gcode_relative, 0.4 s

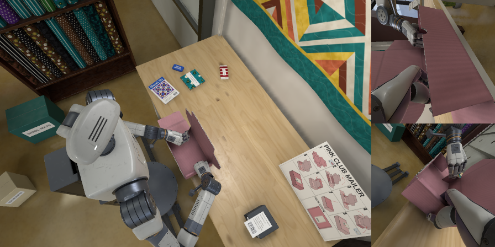R 369 -133 821, 17 6 -98, -6 100 5, 4, tips 19 38 124, 23 57 127, 4 57 126, -13 57 123, -27 56 110. L 376 85 855, 75 22 -63, -35 93 -10, 0, tips 14 -44 122, 19 -55 126, 4 -54 126, -11 -40 118, -28 -49 110. Base. Camera 217 -315 2021, 15 37 -92, 90 -43 -2

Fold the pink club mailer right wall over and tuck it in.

T1 G91 G1 X0.0 Y0.0 Z0.0 A0.0 B0.0 C0.0 S24.9
T1 M100 (thumb) -1.9 -29.1 5.8
T1 M100 (index) 2.7 23.7 1.5
T1 M100 (middle) -0.1 15.9 0.4
T1 M100 (ring) -0.3 17.4 0.9
T1 M100 (little) 0.2 20.7 -0.7
T2 G91 G1 X0.0 Y0.0 Z0.0 A0.0 B0.0 C0.0 S0.3
